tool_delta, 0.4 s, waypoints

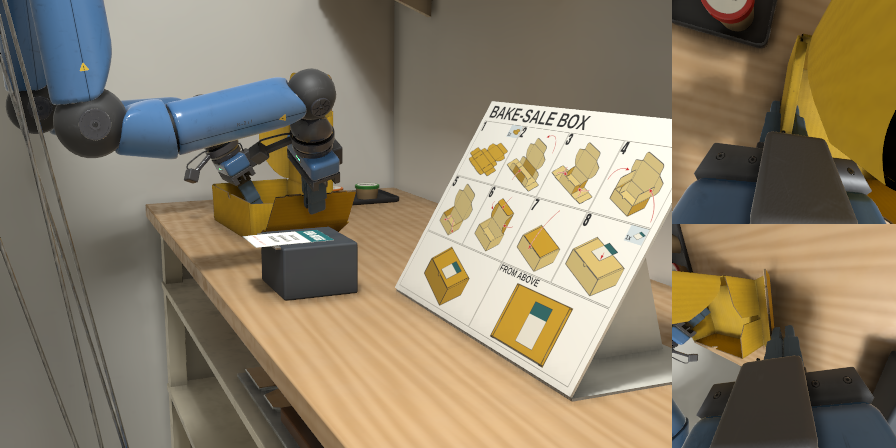R -38 247 1397, 0 83 56, 46 49 -74, 6. L -170 314 1737, 43 88 20, 41 1 -91, 13. Base. Camera 1196, 0 20 98, 100 1 0

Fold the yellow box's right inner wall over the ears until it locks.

R513452521522500500551 L497503504500503501492 B500500500
